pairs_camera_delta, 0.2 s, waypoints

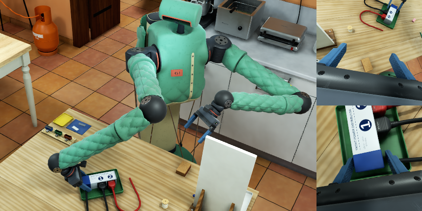R -342 372 1907, 50 56 66, 30 60 -74, 73. L 165 128 1849, -65 75 14, -51 -57 64, 102. Camera 1516, 6 -78 -62

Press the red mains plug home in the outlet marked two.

R: position x=-3 y=-16 z=-14 rotation rx=-0.2 ry=-0.5 rz=+0.6 | L: position x=+0 y=+0 z=+0 rotation rx=+0.0 ry=+0.0 rz=+0.0
